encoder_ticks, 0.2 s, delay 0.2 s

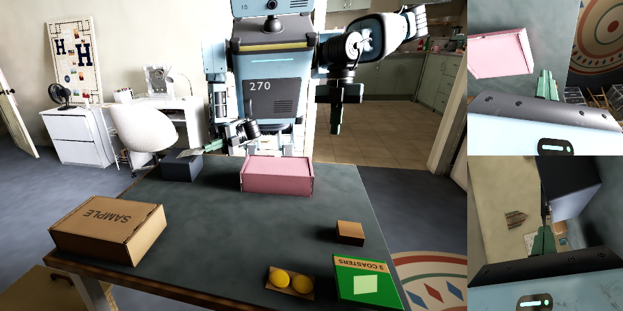R joints 29 4 -34 112 -78 -83 -20, 492 -236 102, 70 -71 -5, 1 8 -100, 0. L joints 134 30 -109 91 98 -74 32, 576 155 189, 17 -2 -99, 43 90 6, 0. Torso joints 420. Base. Camera 1214 -50 419, -90 -12 -43, -10 99 -6
2375,2094,1665,3323,1160,1105,1824,0,3568,2394,803,3084,3160,1204,2416,0,420,0,0,2048

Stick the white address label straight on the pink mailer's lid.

2389,2078,1660,3354,1154,1095,1768,0,3567,2394,803,3084,3160,1204,2416,0,420,0,0,2048
